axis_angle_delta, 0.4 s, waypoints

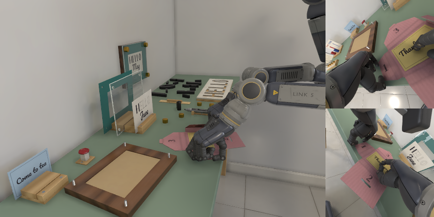R 358 59 823, 9 6 -99, 80 59 11, 0, tips 33 78 95, 28 110 121, 6 40 64, -10 38 58, -22 38 55. L 363 224 816, -3 6 -100, -93 -36 1, 18, tips 15 -24 107, 17 -70 107, 6 -44 74, -10 -40 66, -22 -39 60. Base. Camera 257 795 1201, 36 -86 -35, -93 -37 -4

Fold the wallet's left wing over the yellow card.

right position: -0.2 -0.1 -0.4; rotation: -0.64 0.76 0.10 1.4; thumb: 0.0 0.0 0.0; index: 0.1 -0.4 0.2; middle: 0.0 0.0 0.0; ring: 0.0 -0.1 0.0; little: 0.0 0.0 0.0
left position: 0.1 -0.3 1.1; rotation: -0.91 0.19 -0.37 0.4; gripper: 1.8; thumb: 0.2 0.1 0.0; index: 0.0 0.0 0.1; middle: 0.1 0.0 0.0; ring: 0.0 0.0 0.0; little: 0.0 0.0 0.0
base: 0.0 0.0 0.0
